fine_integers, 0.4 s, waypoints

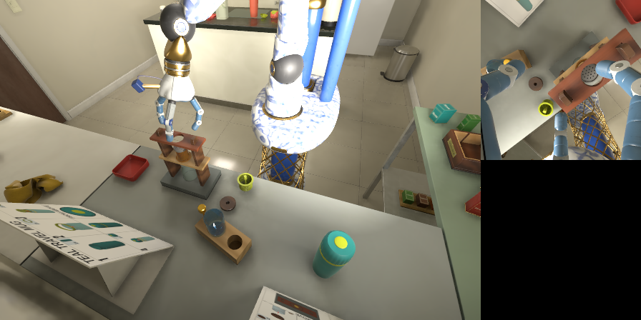R 426 -222 305, 27 -15 -95, -92 -33 -21, 91, tips 0 -54 147, 46 27 146, -46 27 146. Base. Camera 799 148 679, -62 -29 -73, -37 93 -5
42625,-22232,30530,-24903,17959,-4831,9148,0,-5440,14693,4626,2678,14633,-4614,2682,14630,0,0,0

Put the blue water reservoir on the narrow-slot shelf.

48731,-14425,28688,-28077,13385,-8829,9179,0,-5473,14693,4647,2759,14632,-4603,2758,14632,16,3,0
